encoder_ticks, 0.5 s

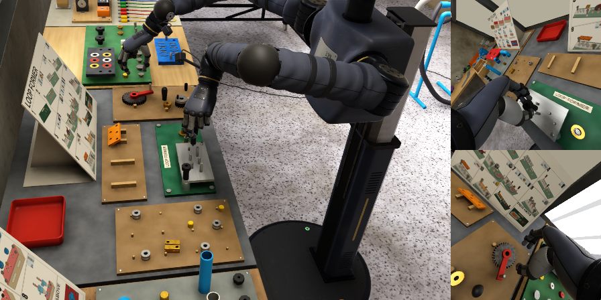R joints 94 64 -103 90 78 -45 23, 620 -367 112, 0 0 -100, 99 16 0, 42, tips 15 18 124, 24 75 125, 6 75 125, -10 40 66, -21 39 60. L joints 106 6 -112 101 83 -99 148, 486 35 126, 1 0 -100, -54 -84 -1, 17, tips 14 -29 124, 24 -60 126, 6 -62 125, -10 -42 56, -22 -41 51. Torso joints 709. Base. Camera 685 1108 890, -21 -77 -60, -97 21 8
3121,2772,872,3067,2936,1532,2312,42,15,18,124,24,75,125,6,75,125,-10,40,66,-21,39,60,3259,2119,769,3194,2991,921,3736,17,14,-29,124,24,-60,126,6,-62,125,-10,-42,56,-22,-41,51,709,0,0,2048

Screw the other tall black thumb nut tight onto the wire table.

3119,2772,871,3068,2934,1535,2313,41,15,18,124,24,75,125,6,76,125,-10,41,65,-21,39,60,3141,1994,838,3081,3027,783,3946,2,17,-50,117,22,-49,121,6,-52,121,-10,-43,56,-21,-41,52,711,0,0,2048
